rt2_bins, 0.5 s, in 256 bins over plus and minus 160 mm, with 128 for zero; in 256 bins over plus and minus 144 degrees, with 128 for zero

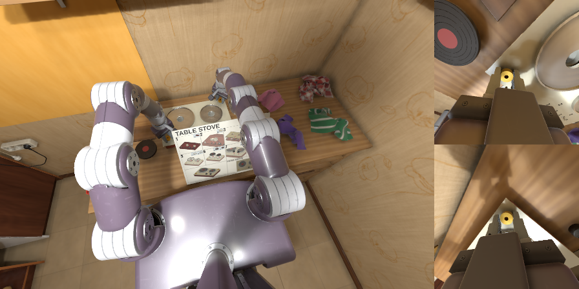R 689 -199 81, 24 -1 -97, -66 -74 -16, 29. L 499 132 72, 0 -1 -100, 56 -83 1, 26. Base. Camera 7 -14 827, 46 -11 -88, -23 -97 0

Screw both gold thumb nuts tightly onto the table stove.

0 128 128 128 121 130 156 156 128 128 128 128 128 75 213 128 128 128
